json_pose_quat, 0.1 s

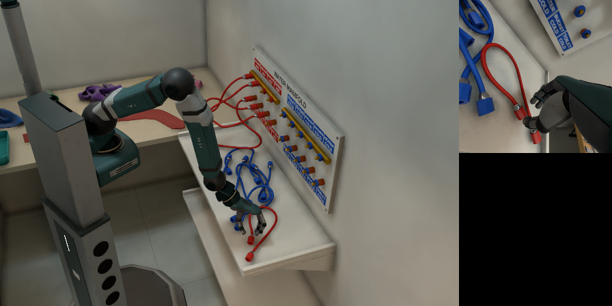R 297 -470 835, -17 -22 -96, 72 -69 3, 29, tips 15 25 124, 21 69 125, 4 69 125. Base. Camera -600 -1247 2046, 58 56 -59, 70 -72 0
{"arm": {"position": [0.297, -0.470, 0.835], "rotation": [0.069, 0.912, 0.385, -0.121], "gripper": 0.029, "thumb": [0.015, 0.025, 0.124], "index": [0.021, 0.069, 0.125], "middle": [0.004, 0.069, 0.125]}, "base": [0.000, 0.000, 0.000]}

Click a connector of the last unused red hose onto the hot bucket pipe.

{"arm": {"position": [0.299, -0.469, 0.818], "rotation": [0.100, 0.884, 0.429, -0.158], "gripper": 0.030}}
